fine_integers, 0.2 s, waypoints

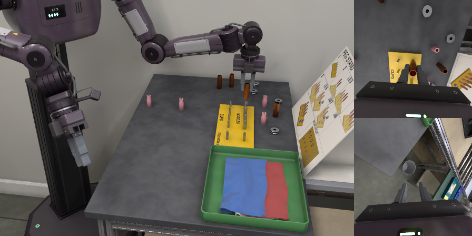R 574 -193 1003, 53 0 -85, 85 0 53, 31. L 447 529 930, 0 0 -100, 74 67 0, 20. Base. Camera 1357 -510 1604, -68 53 -51, 62 79 -1
57421,-19267,100313,19028,19036,5430,3132,44657,52892,93022,12802,28660,18,2024,0,0,0

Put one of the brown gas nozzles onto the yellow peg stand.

57398,-19247,100315,19036,19038,5448,3132,45043,52497,92590,12802,28657,29,1634,-1,5,0
